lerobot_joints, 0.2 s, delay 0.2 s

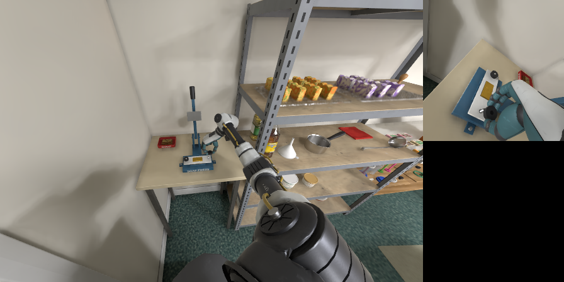R joints 34 44 68 69 -88 -60, 504 -483 87, 0 0 -100, 67 74 -1, 21, tips 15 27 124, 24 64 125, 6 63 125, -10 43 56, -22 42 51. Torso joints 393. Base. Head -44 38. Camera 60 -66 658, 56 -54 -63, -69 -72 1
{"j1.pos": 34.3, "j2.pos": 44.2, "j3.pos": 67.6, "j4.pos": 69.5, "j5.pos": -88.4, "j6.pos": -59.5, "grip.pos": 22, "thumb_x.pos": 14.8, "thumb_y.pos": 26.9, "thumb_z.pos": 123.9, "index_x.pos": 24.1, "index_y.pos": 63.7, "index_z.pos": 125.2, "middle_x.pos": 5.7, "middle_y.pos": 62.8, "middle_z.pos": 125.0, "ring_x.pos": -10.4, "ring_y.pos": 43.3, "ring_z.pos": 55.6, "little_x.pos": -22.0, "little_y.pos": 41.7, "little_z.pos": 50.7, "t1.pos": 393.3, "forward.pos": 0.0, "left.pos": 0.0, "turn_left.pos": 0.0, "pan.pos": -43.8, "tilt.pos": 38.0}

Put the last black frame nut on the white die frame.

{"j1.pos": 48.7, "j2.pos": 38.0, "j3.pos": 48.3, "j4.pos": 62.4, "j5.pos": -101.7, "j6.pos": -86.2, "grip.pos": 7, "thumb_x.pos": 16.1, "thumb_y.pos": 40.4, "thumb_z.pos": 120.4, "index_x.pos": 22.8, "index_y.pos": 56.0, "index_z.pos": 123.1, "middle_x.pos": 6.0, "middle_y.pos": 57.8, "middle_z.pos": 122.7, "ring_x.pos": -10.2, "ring_y.pos": 42.8, "ring_z.pos": 55.7, "little_x.pos": -21.5, "little_y.pos": 41.2, "little_z.pos": 51.3, "t1.pos": 393.4, "forward.pos": -0.1, "left.pos": 0.0, "turn_left.pos": 0.0, "pan.pos": -43.7, "tilt.pos": 38.0}
